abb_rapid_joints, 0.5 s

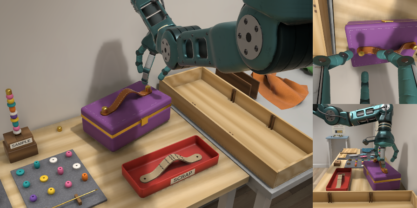R joints 30 56 46 -29 -102 -88, 564 -306 160, 16 14 -98, 60 77 21, 59, tips 0 -38 152, 33 19 153, -33 19 152. Torso joints 707. Base. Camera -95 508 754, 51 -66 -56, -78 -63 3
MoveAbsJ [30.1,56.0,46.1,-28.7,-102.4,-87.7], vmax, fine, tool0;
g_MoveTo 59.4;
Set_thumb [0.0,-38.1,152.0];
Set_index [33.0,19.0,152.7];
Set_middle [-32.9,19.0,152.3];
Set_torso [706.9];
Set_base [0.0,0.0,0.0];

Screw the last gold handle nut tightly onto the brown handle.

MoveAbsJ [26.2,43.4,86.4,-31.2,-101.3,-140.9], vmax, fine, tool0;
g_MoveTo 60.2;
Set_thumb [0.0,-37.4,152.2];
Set_index [33.6,18.9,152.7];
Set_middle [-33.1,19.2,152.2];
